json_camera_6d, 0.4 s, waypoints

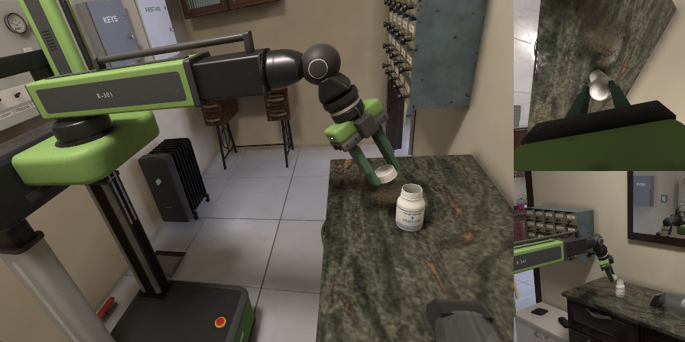R 263 1 619, 57 77 28, 79 -61 8, 42. Camera 474, -17 -86 -48
{"arm": {"position": [0.263, 0.001, 0.619], "rotation": [-0.231, -0.178, 0.957, 0.786, -0.613, 0.076], "gripper": 0.042}}

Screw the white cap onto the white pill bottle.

{"arm": {"position": [0.260, 0.003, 0.609], "rotation": [-0.312, -0.079, 0.947, 0.739, -0.646, 0.189], "gripper": 0.032}}
